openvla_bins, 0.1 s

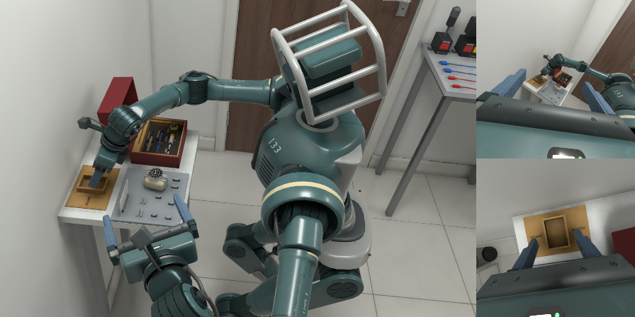R -380 37 1200, -51 61 60, 3 -69 73, 71. L -160 92 756, -39 -56 73, 92 -28 27, 110. Base. Camera 946, 9 -72 -68

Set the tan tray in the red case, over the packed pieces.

128 129 129 128 128 129 165 128 128 128 128 128 128 255 128 128 128
